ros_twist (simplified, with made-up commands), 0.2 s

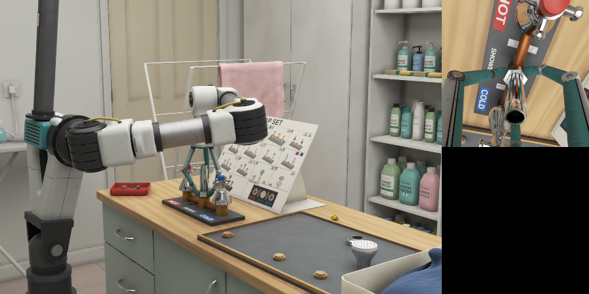R 485 -65 941, 0 0 -100, 96 -28 0, 29, tips 0 -20 199, 18 10 199, -19 11 199. Base. Camera -575 -1607 1430, 58 79 -18, 81 -59 -1

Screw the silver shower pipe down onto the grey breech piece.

twist: {linear: {x: -0.002, y: -0.002, z: 0.004}, angular: {x: 0.00, y: 0.00, z: -2.16}}
gripper: {position: 0.014}
thumb: {thumb_x: 0.000, thumb_y: 0.010, thumb_z: -0.005}
index: {index_x: -0.016, index_y: -0.010, index_z: -0.010}
middle: {middle_x: 0.015, middle_y: -0.006, middle_z: -0.010}
cmd_vel: {linear: {x: 0.000, y: 0.000}, angular: {z: 0.00}}
